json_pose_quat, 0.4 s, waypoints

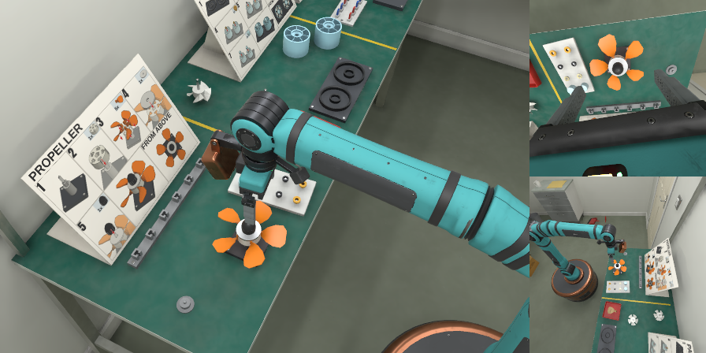R 672 1 1042, 0 0 -100, -18 98 0, 109. Camera 395 512 1920, 27 -52 -81, -87 -49 2
{"arm": {"position": [0.672, 0.001, 1.042], "rotation": [0.001, 0.090, -0.996, -0.001], "gripper": 0.109}}

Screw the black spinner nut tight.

{"done": true}
